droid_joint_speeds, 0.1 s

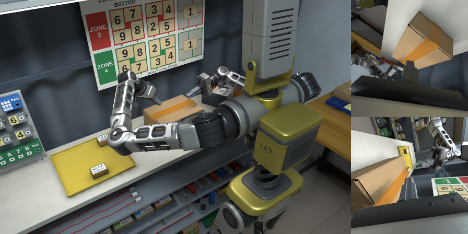R joints 41 26 -35 85 108 -68 25, 488 -13 176, -1 97 -26, -1 26 97, 0. L joints 64 45 -50 89 102 -86 -28, 492 154 196, 0 -63 -78, 92 31 -25, 0. Torso joints 463. Base. Camera -470 646 890, 69 -42 -59, -53 -84 -3

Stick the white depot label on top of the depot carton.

[0.00, 0.00, 0.00, 0.01, 0.00, 0.00, 0.01, 1.00, -0.16, 0.16, 0.09, 0.16, 0.28, 0.27, -1.39, 1.00, -0.001, 0.000, 0.000, 0.00]
